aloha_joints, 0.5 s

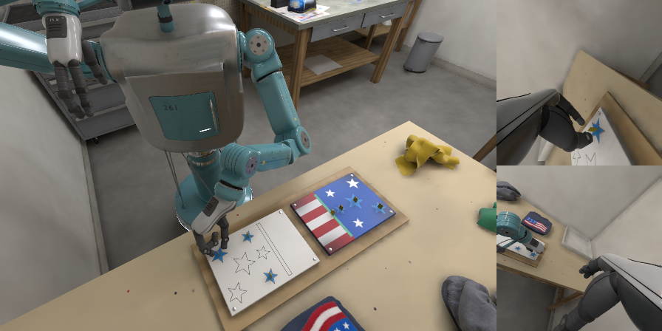R joints 144 40 -73 129 105 -104 91, 359 -130 353, 0 0 -100, 100 0 0, 96, tips 15 -12 123, 21 106 124, 4 106 125. L joints 51 20 -37 108 33 -75 -20, 586 75 56, 41 12 -90, -48 87 -11, 9, tips 16 -28 125, 16 -61 125, 7 -44 74. Torso joints 209. Camera 826 137 615, -66 6 -75, 12 99 -2
[0.891, 0.350, -0.653, 1.884, 0.569, -1.312, -0.346, 0.09, 0.016, -0.028, 0.125, 0.016, -0.061, 0.125, 0.007, -0.044, 0.074, 2.508, 0.702, -1.267, 2.243, 1.839, -1.807, 1.582, 1.00, 0.015, -0.012, 0.123, 0.021, 0.106, 0.124, 0.004, 0.106, 0.125, 0.209]

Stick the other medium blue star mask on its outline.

[0.790, 0.609, -0.447, 2.016, 0.827, -1.301, -0.475, 0.05, 0.016, -0.032, 0.124, 0.016, -0.061, 0.125, 0.007, -0.044, 0.073, 2.509, 0.702, -1.266, 2.242, 1.840, -1.808, 1.582, 1.00, 0.015, -0.012, 0.123, 0.021, 0.106, 0.124, 0.004, 0.106, 0.125, 0.208]
